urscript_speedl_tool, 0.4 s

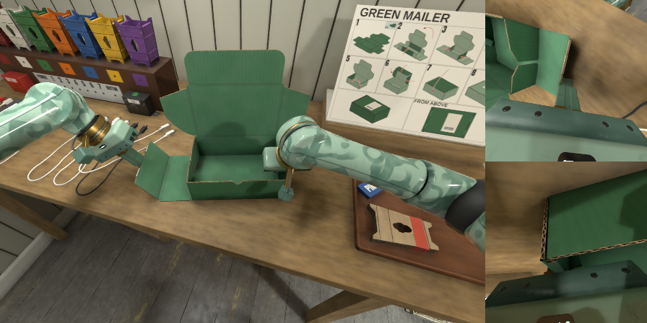R 102 444 364, -2 89 45, -100 0 -3, 9. L -252 418 353, 50 86 1, -86 50 -3, 0. Base. Head 0 49. Camera 469, 0 75 66, 100 0 0

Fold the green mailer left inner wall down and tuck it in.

speedl(in_tool([0.000, 0.000, 0.000, 0.00, 0.00, 0.00]), a=5) # right
rq_move(239) # right
speedl(in_tool([-0.002, -0.042, 0.023, 0.18, 0.00, 0.00]), a=5) # left
rq_move(213) # left
set_base([0.000, 0.000, 0.001])
set_head([0.00, 0.00])
